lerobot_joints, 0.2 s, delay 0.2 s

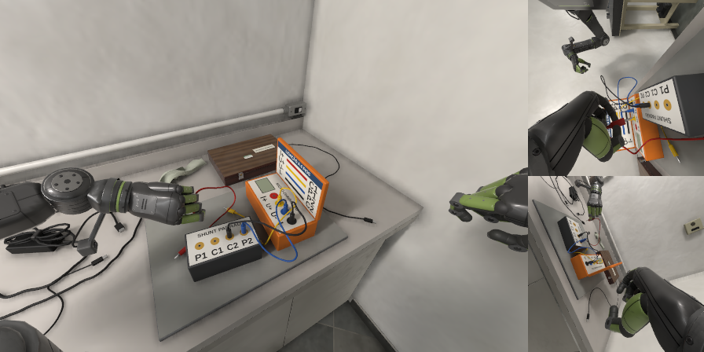R joints 47 46 2 132 -90 94 160, 385 -197 1191, 48 12 -87, 25 93 27, 14, tips 17 27 106, 17 68 108, 6 44 74, -10 40 66, -21 39 60. L joints 83 106 -90 130 148 -36 -129, 364 278 1082, 77 -26 -58, 21 97 -15, 1, tips 18 -35 106, 19 -56 108, 7 -45 63, -10 -43 56, -22 -42 51. Torso joints 459. Base. Camera 102 29 1439, 74 26 -63, 33 -94 0
{"right_j1.pos": 46.7, "right_j2.pos": 46.4, "right_j3.pos": 1.8, "right_j4.pos": 131.5, "right_j5.pos": -89.8, "right_j6.pos": 93.9, "right_j7.pos": 160.4, "right_grip.pos": 14, "right_thumb_x.pos": 17.3, "right_thumb_y.pos": 26.8, "right_thumb_z.pos": 106.3, "right_index_x.pos": 17.2, "right_index_y.pos": 67.6, "right_index_z.pos": 107.5, "right_middle_x.pos": 6.3, "right_middle_y.pos": 43.5, "right_middle_z.pos": 74.0, "right_ring_x.pos": -9.6, "right_ring_y.pos": 40.1, "right_ring_z.pos": 66.3, "right_little_x.pos": -21.1, "right_little_y.pos": 38.9, "right_little_z.pos": 59.6, "left_j1.pos": 82.9, "left_j2.pos": 106.4, "left_j3.pos": -89.8, "left_j4.pos": 130.5, "left_j5.pos": 148.3, "left_j6.pos": -36.2, "left_j7.pos": -129.5, "left_grip.pos": 1, "left_thumb_x.pos": 17.7, "left_thumb_y.pos": -34.9, "left_thumb_z.pos": 106.0, "left_index_x.pos": 19.4, "left_index_y.pos": -56.0, "left_index_z.pos": 108.1, "left_middle_x.pos": 6.8, "left_middle_y.pos": -45.4, "left_middle_z.pos": 62.7, "left_ring_x.pos": -9.8, "left_ring_y.pos": -42.6, "left_ring_z.pos": 55.8, "left_little_x.pos": -22.1, "left_little_y.pos": -41.8, "left_little_z.pos": 50.9, "t1.pos": 458.6, "forward.pos": 0.0, "left.pos": 0.0, "turn_left.pos": 0.0}

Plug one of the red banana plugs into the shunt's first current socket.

{"right_j1.pos": 47.0, "right_j2.pos": 46.3, "right_j3.pos": 1.8, "right_j4.pos": 131.5, "right_j5.pos": -89.8, "right_j6.pos": 94.1, "right_j7.pos": 160.5, "right_grip.pos": 15, "right_thumb_x.pos": 17.0, "right_thumb_y.pos": 26.5, "right_thumb_z.pos": 106.7, "right_index_x.pos": 16.8, "right_index_y.pos": 67.4, "right_index_z.pos": 107.5, "right_middle_x.pos": 6.3, "right_middle_y.pos": 43.8, "right_middle_z.pos": 73.3, "right_ring_x.pos": -9.7, "right_ring_y.pos": 40.1, "right_ring_z.pos": 65.5, "right_little_x.pos": -20.8, "right_little_y.pos": 38.8, "right_little_z.pos": 59.7, "left_j1.pos": 98.7, "left_j2.pos": 105.9, "left_j3.pos": -113.1, "left_j4.pos": 132.4, "left_j5.pos": 152.9, "left_j6.pos": -33.4, "left_j7.pos": -156.3, "left_grip.pos": 0, "left_thumb_x.pos": 19.7, "left_thumb_y.pos": -44.9, "left_thumb_z.pos": 101.0, "left_index_x.pos": 20.5, "left_index_y.pos": -45.9, "left_index_z.pos": 101.9, "left_middle_x.pos": 6.8, "left_middle_y.pos": -45.4, "left_middle_z.pos": 61.7, "left_ring_x.pos": -10.8, "left_ring_y.pos": -43.6, "left_ring_z.pos": 54.8, "left_little_x.pos": -22.1, "left_little_y.pos": -41.8, "left_little_z.pos": 49.9, "t1.pos": 457.8, "forward.pos": 0.0, "left.pos": 0.0, "turn_left.pos": 0.0}
